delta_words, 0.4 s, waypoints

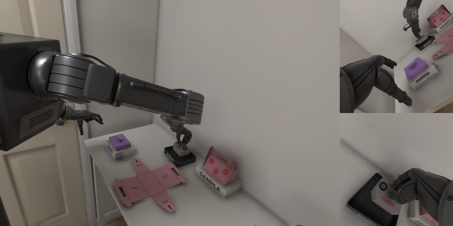R 114 555 856, 0 100 0, 86 0 51, 7, tips 13 28 104, 20 48 105, 6 48 105, -9 35 47, -18 35 43. L -325 488 825, 32 92 22, -75 39 -53, 81, tips 13 11 103, 20 -89 105, 6 -89 105, -9 -34 55, -18 -33 50. Base. Camera 639, 4 42 91, 100 -9 0

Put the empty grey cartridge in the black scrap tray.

R down 32 near 1 tipnear 1 cw 1 close 7t500504499i499498499m500498499r501499501l501499500 L away 1t499499500i500500500m500500500r500500500l500500500 B500500500
